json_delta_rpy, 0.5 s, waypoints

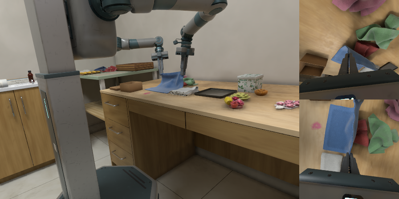R 636 -33 838, -7 14 -99, 100 -1 -8, 3. L 645 189 832, -25 -30 -92, 67 -74 6, 4. Base. Camera -282 -832 962, 60 77 -23, 77 -63 -9

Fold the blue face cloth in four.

{"right": {"position": {"x": -52.2, "y": -0.2, "z": -3.7}, "rotation": {"roll": 0.1, "pitch": -13.7, "yaw": -2.1}, "grip": 0.03}, "left": {"position": {"x": -38.8, "y": 0.4, "z": -11.2}, "rotation": {"roll": -0.1, "pitch": -8.5, "yaw": 0.9}}, "base": {"forward": -0.4, "left": 0.1, "turn_left": 0.0}}
